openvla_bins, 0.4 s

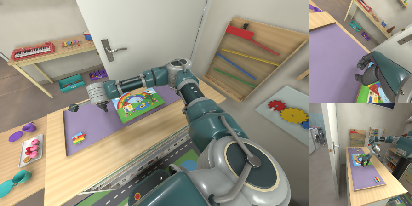R -284 31 591, 1 63 78, -61 -61 50, 20, tips 15 29 124, 24 64 125, 6 64 125, -10 40 66, -21 39 60. Base. Camera 540, 0 -62 -78

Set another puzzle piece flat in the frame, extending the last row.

82 182 86 128 129 130 53 128 128 128 128 128 128 128 128 128 128 128 128 128 128 128 128 128 128
